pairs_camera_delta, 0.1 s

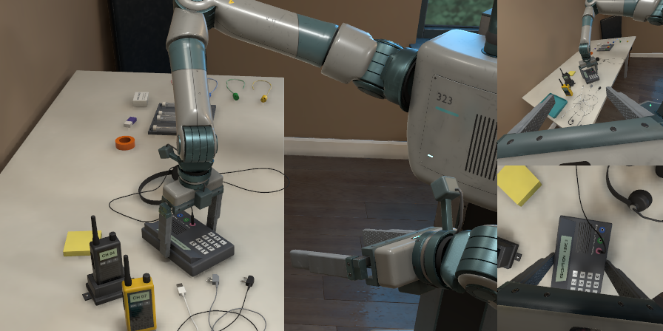R -133 165 1471, -12 80 59, 74 -32 59, 120. L 125 118 935, -57 3 82, 81 -15 57, 128. Camera 906, 2 -87 -50

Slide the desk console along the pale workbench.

R: position x=+0 y=+0 z=+0 rotation rx=+0.0 ry=+0.0 rz=-0.1 grip=+8 | L: position x=+0 y=+0 z=+0 rotation rx=+0.0 ry=+0.0 rz=+0.1
